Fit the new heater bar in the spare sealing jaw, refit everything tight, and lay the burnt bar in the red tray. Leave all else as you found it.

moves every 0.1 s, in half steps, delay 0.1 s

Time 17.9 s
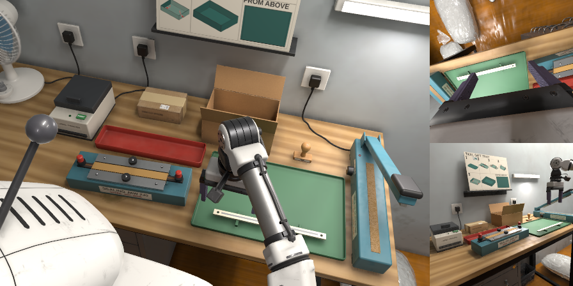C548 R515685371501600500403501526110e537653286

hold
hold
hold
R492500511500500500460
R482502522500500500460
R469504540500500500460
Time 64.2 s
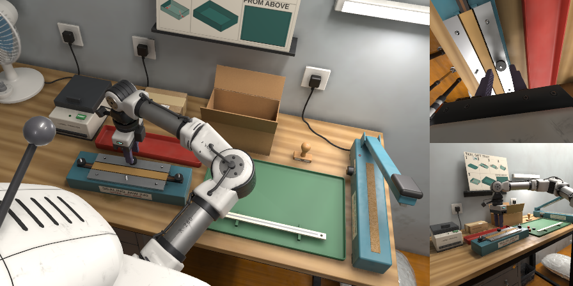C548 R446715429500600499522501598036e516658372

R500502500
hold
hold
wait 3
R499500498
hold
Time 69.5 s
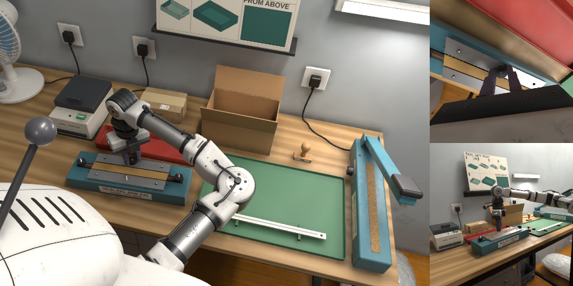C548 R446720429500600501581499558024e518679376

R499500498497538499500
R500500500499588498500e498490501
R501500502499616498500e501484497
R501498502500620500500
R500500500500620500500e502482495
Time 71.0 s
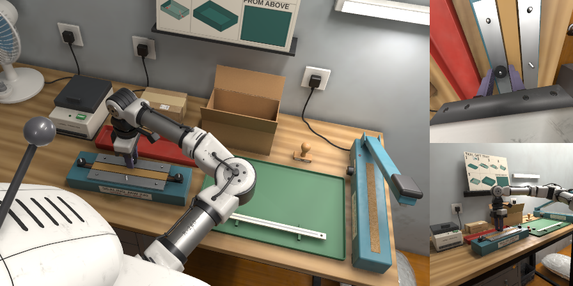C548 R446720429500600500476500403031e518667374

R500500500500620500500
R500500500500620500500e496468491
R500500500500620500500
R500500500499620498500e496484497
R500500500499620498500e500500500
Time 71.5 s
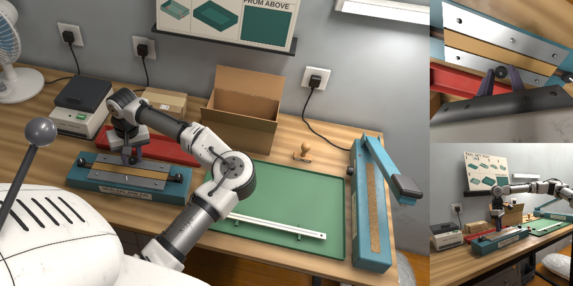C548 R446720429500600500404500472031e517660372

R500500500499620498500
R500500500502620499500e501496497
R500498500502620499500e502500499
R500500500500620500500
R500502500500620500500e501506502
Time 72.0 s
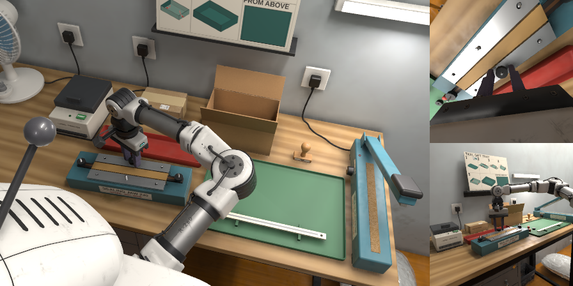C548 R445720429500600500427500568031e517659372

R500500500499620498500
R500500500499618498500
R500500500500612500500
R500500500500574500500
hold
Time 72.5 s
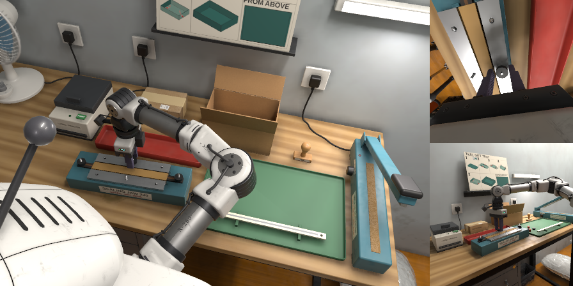C548 R445720429500600500520500598031e516657372

hold
R500500500500500500500
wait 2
R500500500500498500485
R498502501500490500500
R498502501500452500500e502510504
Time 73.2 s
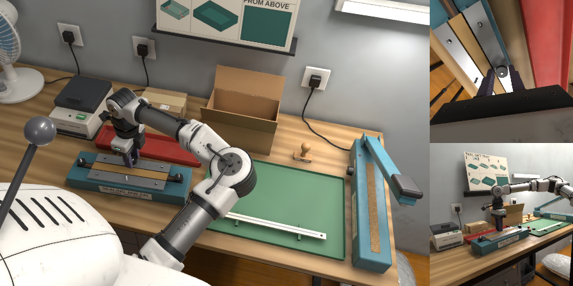C548 R446720429500600500533500595031e516656372

R500500500500410500500
R499500498501386502500e507528505
R499500498501380502500
R499500498501380502500e505530506
R499500498500380500490
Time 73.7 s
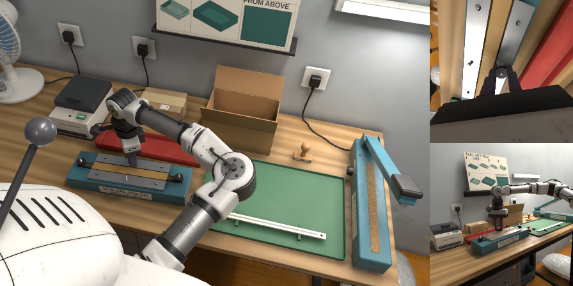C548 R445720429500600500454500589023e517662373

R499500498498380501500e504528507
R499500498498380501500
R499500498498380501500e501524506
R499500498499380503500
R497500499499380503500e502520504
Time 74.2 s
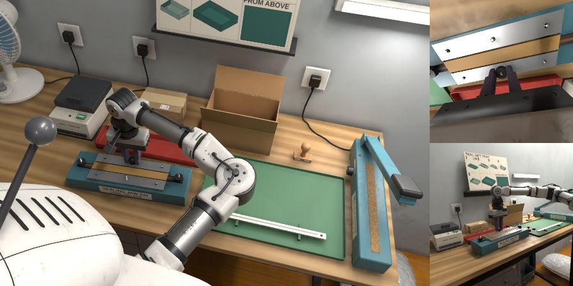C548 R446720429500600500400500505023e518669375

R497500499499380503500
R497500499499380503500
R497500499499380503500e500522504
R497500499499380503500
R497500499499380503500e496518506
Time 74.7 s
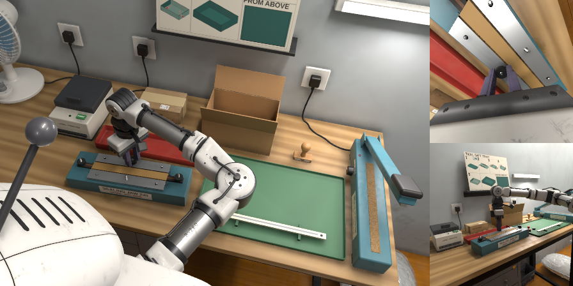C548 R446720429501600500445501417023e518674376

R496500497499382503500
R496500497498382501500e496516506
R496500497496380502500e498494501
R496500497496378502500e497480499
R496500497498380501500e501490497
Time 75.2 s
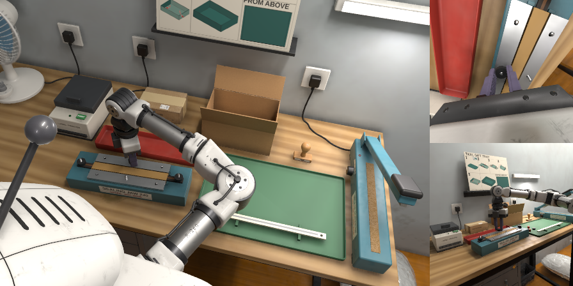C548 R446720430501600500543500410023e518677376

R496500497498380501500
R496500497498380501500e499512503
R496500497498380501500
R496500497498380501500e501488497
R498500496496380502500e499482498
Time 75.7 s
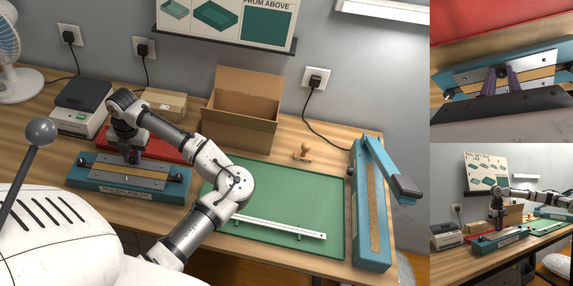C548 R446720430501600501600499491023e518678377

R498500496496380502500
R498500496498388501510e501514502
R498500496498426501509
R498500496498474501500
R498500496498538501500e503492496
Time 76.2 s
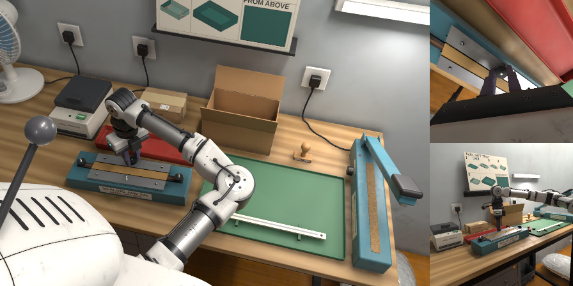C548 R446720430501600501573499568023e518678377

R498500496498588501500
R500498500500616500500e502480495
R500500500500620500500
R502500499499620498500e500478496
R500500500499620498500
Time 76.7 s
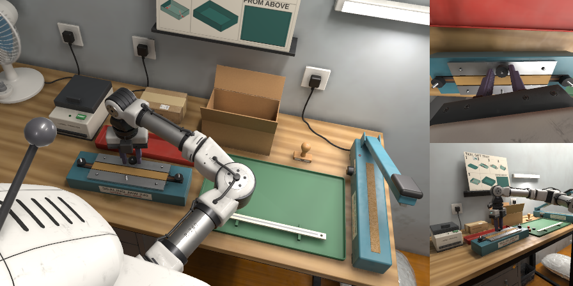C548 R445720429500600500600500496032e518675376

R501500502499620498500e500478496
R500500500500620500500
R502500499500620500500e499474494
R500500500499620498500
R500500500499620498500e496472496
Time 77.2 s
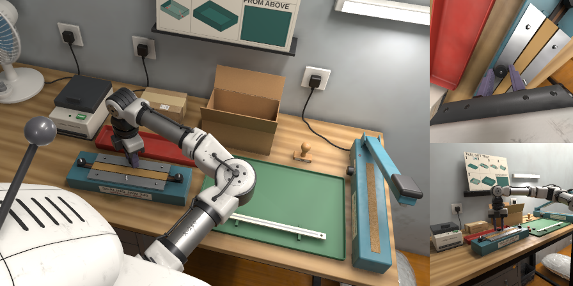C548 R446720429500600500547500412032e518670375

R500500500501620497500
R500498500502620499500e496470493
R500500500500620500500e496466491
R500500500500620500500
R500500500499620498500e496468491
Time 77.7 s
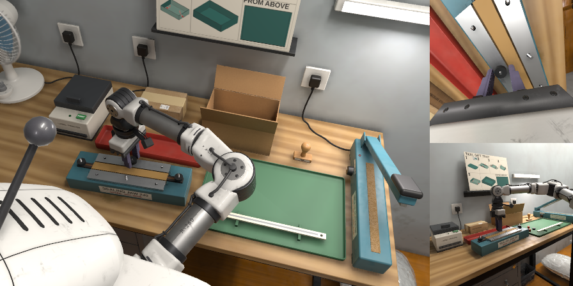C548 R445720429500600500447500415032e517662373

R500498500499620498500e498486496
R500498500500620500500e500500500
R500500500500620500500
R500502500500620500500e503508501
R500500500499620498500
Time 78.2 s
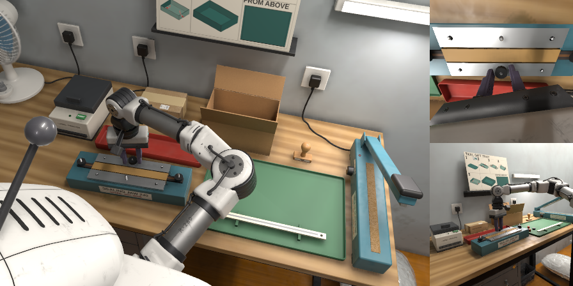C548 R445720429500600500400500503032e517659372

R500500500499620498500
R500500500499620498500e501506502
R500500500502620499500
R500502500502620499500
R500498500499618498500e500498500
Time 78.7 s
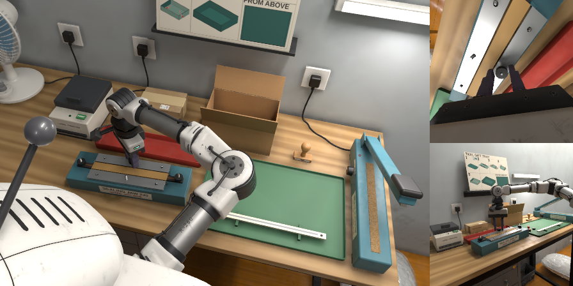C548 R446720429500600500452500588032e517660372

R500500500500618500500
R501500502500612500500
R500500500500574500500
R500498500500532500500
R500500500
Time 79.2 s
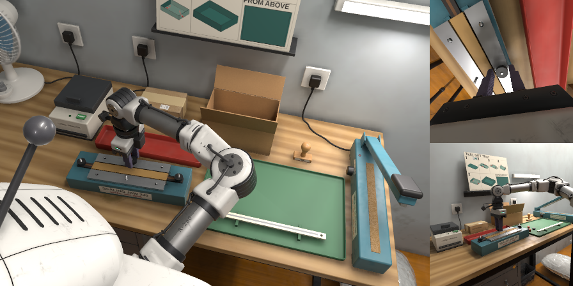C548 R445720429500600500533500594032e516657372

hold
hold
R500502500500498500484
R500502500500490500500
R499502498500452500500e500510504
R497500499500410500500
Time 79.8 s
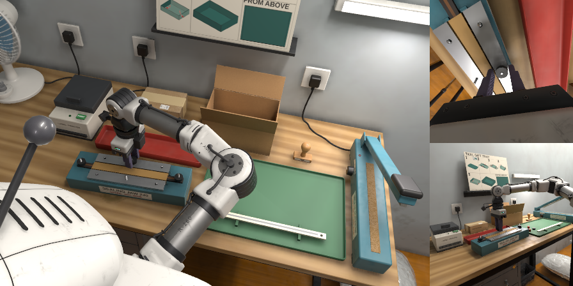C548 R446720429500600500532500595026e516658372

R496500497500386500500e504526507
R496500497498380501500
R496500497498378501500e504528507
R496500497499378503500
R496500497499378503500e504530507
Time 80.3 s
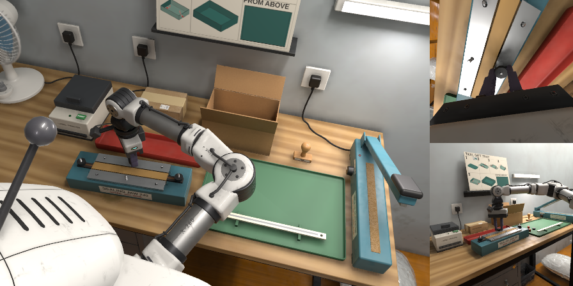C548 R446720429501600500446500584024e517664373

R496500497499378503500
R496500497499378503500e501524506
R496500497499380503500
R496500497499380503500e502520504
R496500497499378503500
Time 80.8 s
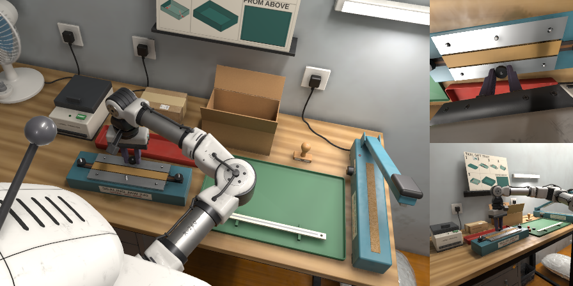C548 R446720429500600500400500496024e518670375

R496500497498378501500
R496500497498380501500e500520504
R496500497499380503500
R496500497499378503500e501516502
R496500497497378504500
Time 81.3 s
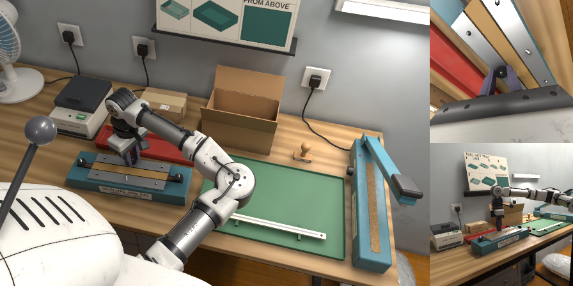C548 R446720429501600500452501412024e518675376

R496500497498378501500e497508504
R496500497498380501500e499484498
R496500497498378501500e501486497
R496500497498378501500
R496500497496378502500e501514502
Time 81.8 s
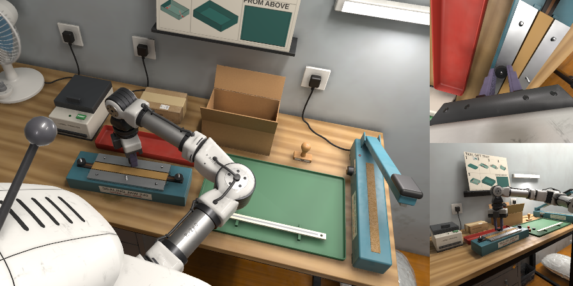C548 R446720429501600501552500414024e518675376

R496500497496380502500
R496500497499380503500e500498500
R496500497499378503500e501486497
R496500497499378503500e501488497
R496500497499378503500
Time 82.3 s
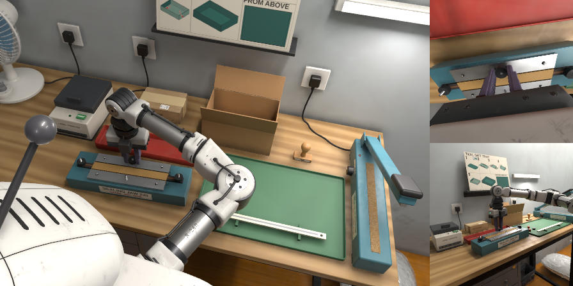C548 R446720429501600500600499501024e518676376

R496500497499386503510e499516503
R496500497499424503508
R496500497498474501500
R496500497498534501500
R496500497498580501500e503490496
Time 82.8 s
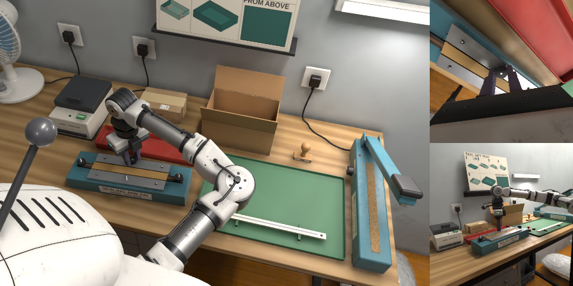C548 R446720429501600501574499568024e518678376

R500500500500606500500
R500500500500612500500e504480494
R500500500500612500500
R502500499499612498500e500478496
R500500500499610498500
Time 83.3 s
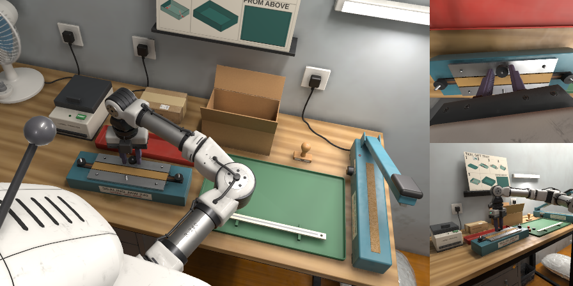C548 R445720429500600500600500491032e518674376

R500500500499610498500e498478496
R500500500500612500500
R501500502502612499500e501476493
R500498500499612498500
R500498500499610498500e497474495
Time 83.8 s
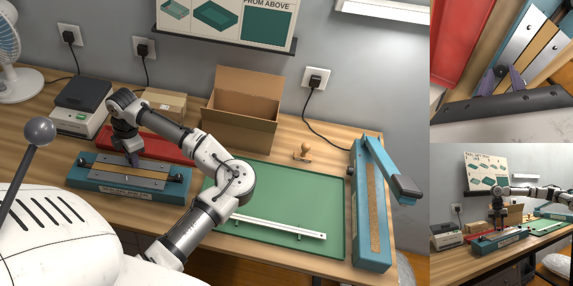C548 R445720429500600500549500413032e518670375

R500500500499610498500
R500500500500612500500e498472492
R500500500500612500500
R502500499499604498484
R500500500499566498500
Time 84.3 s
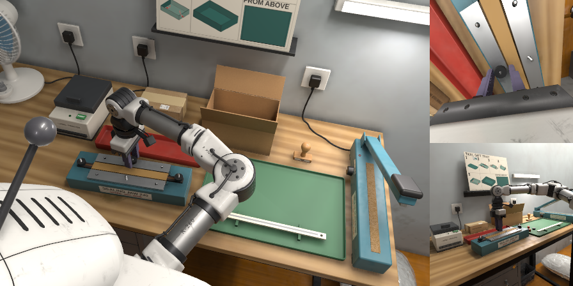C548 R445720429500600500457500410032e517663373

R500500500500520500500e497490499
R500500500501462502500
R496500497501418502500e504516503
R497500499501392502500
R496500497498386501500e502528508
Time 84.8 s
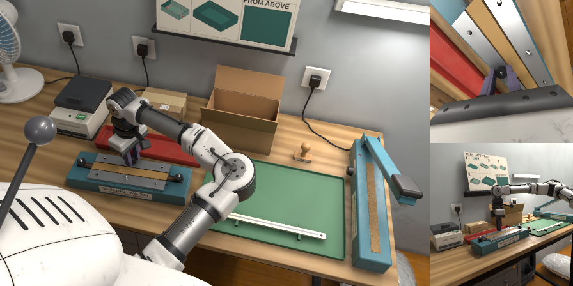C548 R446720429500600500454500411023e517663373

R496500497499386503500
R496500497499386503490e501522506
R496500497499386503500
R496500497499386503500e502520504
R496500497498388501500
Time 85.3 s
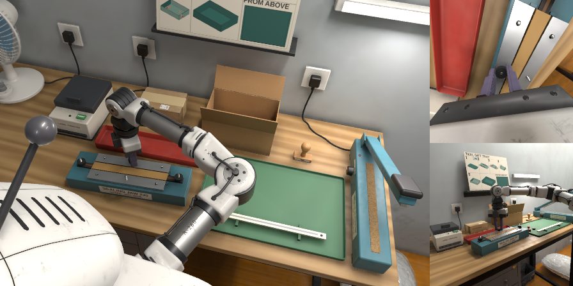C548 R446720429501600500546500411023e518669375

R496500497498388501500e502520504
R496500497499386503500
R496498497499386503500e500520504
R498498496499386503500
R498498496498388501500e501514502
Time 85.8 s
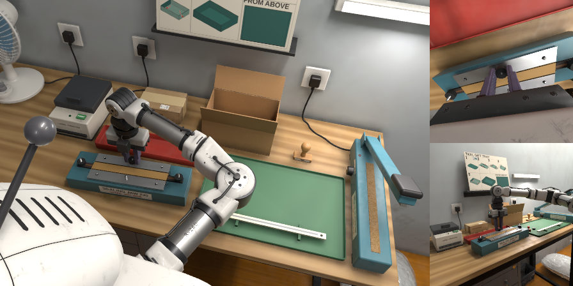C548 R446720429500600500599500487023e518674376

R498498496498388501500
R498498496498394501500e499512503
R498498496498430501500
R498498496498470501500
hold
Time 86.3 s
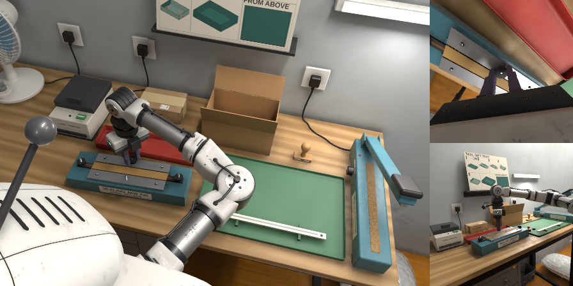C548 R446719429500600500575499566023e518678377

hold
R499498498500498500500
R499492498
R499480498
R505460497498502501500
R521442496498506501500
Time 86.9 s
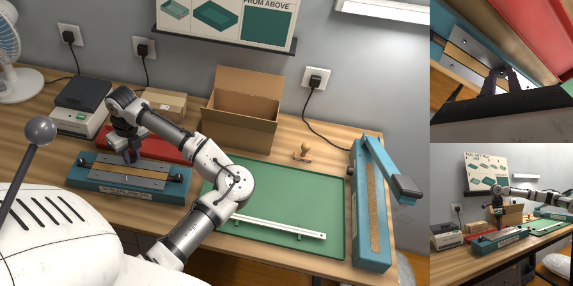C548 R446718429500600500573499568023e518677377

R551440495500520500500e525452465
R586458493502538499500e545440437
R612478491500552500500e557456422
R620492489500560500500e556486425
R620504489500564500500e550500430
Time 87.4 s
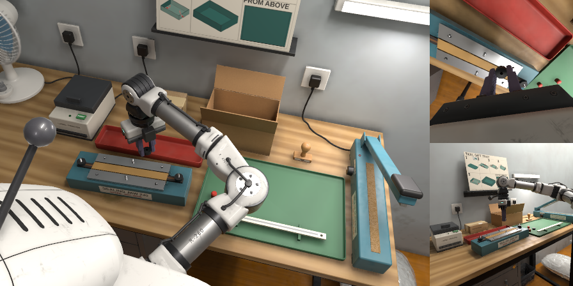C548 R461707428500600500587500550023e525667366

R620512489499566498500e546502430
R620520489499566498500e541504430
R617528488499566498500e537510435
R611542489499564498500e532518439
R605556490500562500500e528526448
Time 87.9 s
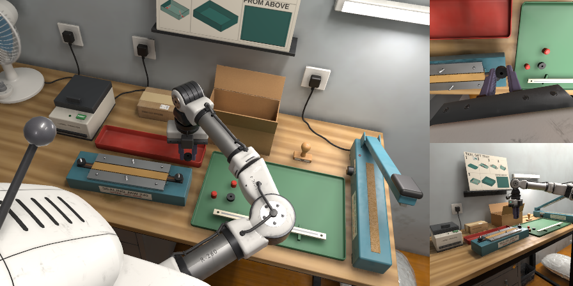C548 R491710426500600500600500495023e537668349

R589570494500554500500e523532457
R567580495500542500500e518536469
R540582495499526498500e512538480
R519574497501512497500e508536489
R504556500e504528496
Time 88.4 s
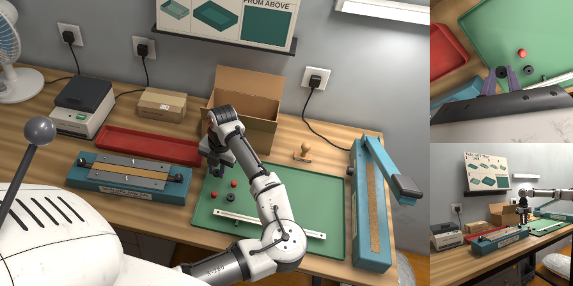C548 R511728424500600499589500454023e542676339

R500538500e502518499
R500522500
hold
hold
R500504500498500501510
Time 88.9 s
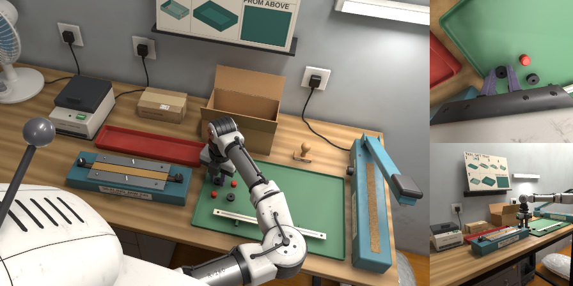C548 R511736424501600500588500453023e543680339

hold
hold
R500502500
hold
hold
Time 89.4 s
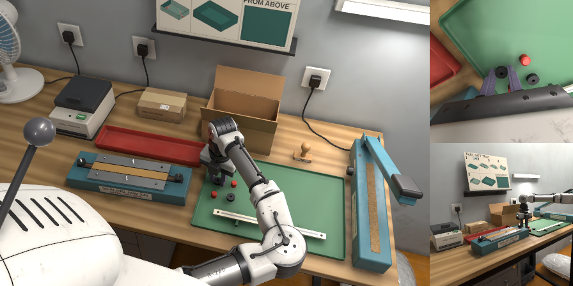C548 R511736424500600500588499453032e543680339

hold
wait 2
R500488500
R500474500
R496450500500506500500
R485434501500516500540e495462503
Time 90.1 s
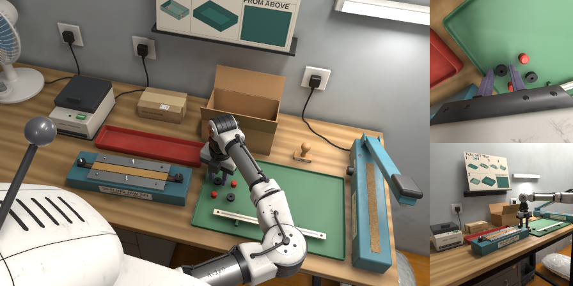C548 R511733424500600500588500453033e543680339

R462422499500530500540e489448510
R435422499500544500540
R411434497500554500540
R400450497500558500540e477458534
R394464497500560500540e472456539
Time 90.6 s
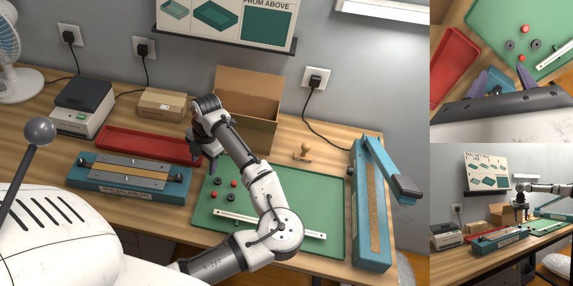C548 R497715424500600500568500426069e540669343

R392472498500564500529e466454544
R389480497498564501500e463460547
R388488496498564501500e460462549
R386494497500560500500e457470553
R389500497500558500500e461498560
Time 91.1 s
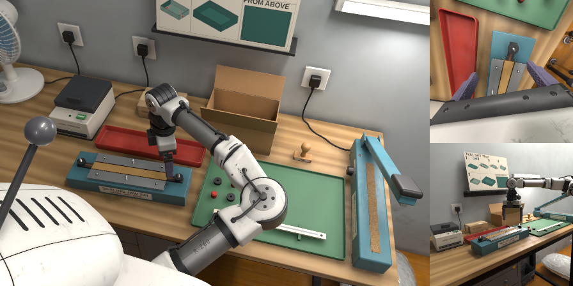C548 R469709422500600500520500402105e531658354

R398508497500550500500e462512562
R411516497498540501500e462504553
R429520497500524500500
R448524499500514500500
R471522501
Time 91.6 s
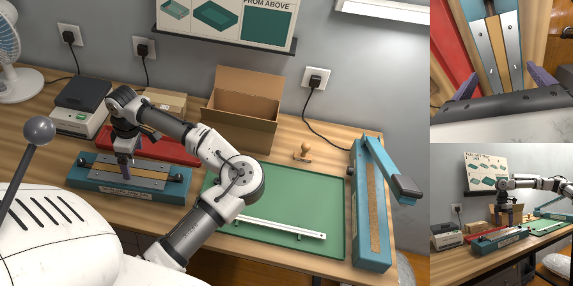C548 R447712421501600500486500401105e521657367

R489520501
hold
R500504500
R500500500
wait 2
R500508500
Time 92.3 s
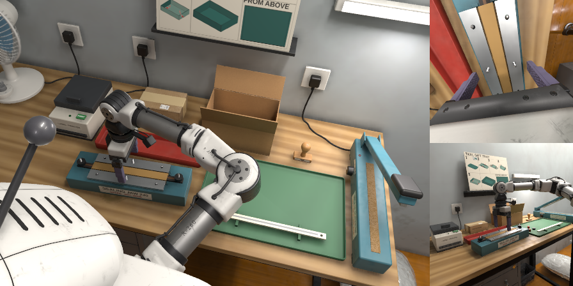C548 R444716421500600500484500401105e519658370

R500518500500498500500
R500530500
R500534500e503508501
R500528500
R500518500500500500482
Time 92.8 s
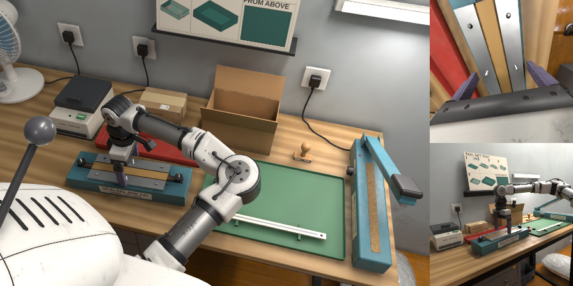C548 R444721421500600500485500401105e519661370

R500510500
hold
hold
hold
hold
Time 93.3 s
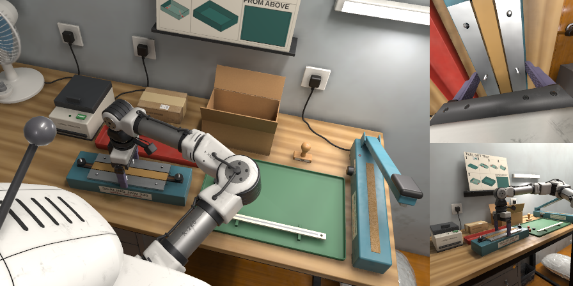C548 R444723421500600500485500401094e520661370

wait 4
R500488500
R500478500
R500466500
R500458500
R500468500500494500500
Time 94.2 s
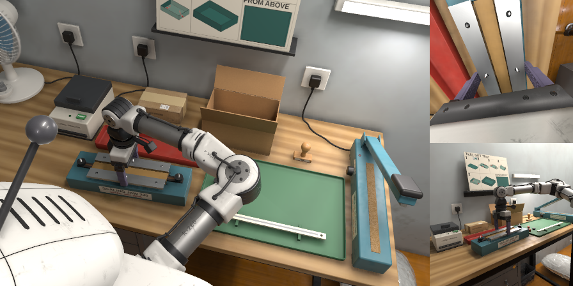C548 R444721421500600499485499401094e519661370

R500482500500490500500
R500492500500488500504
R498496501503488501500
R500500500500490500500
R500502500500494500500
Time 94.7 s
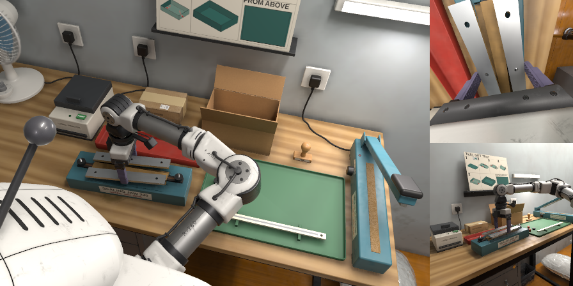C548 R444719421500600500491500400093e519661370

hold
hold
hold
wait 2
R500504500500498500510
R500504500500496500508
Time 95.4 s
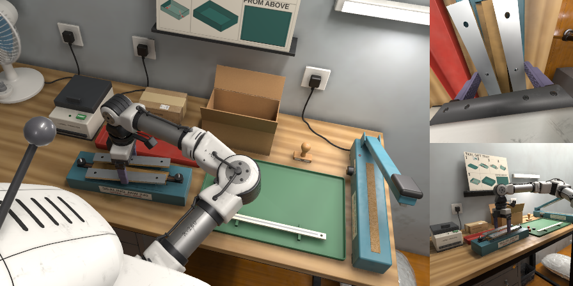C548 R444719421500600500492500400093e519661370

hold
hold
hold
R500500500
hold
hold
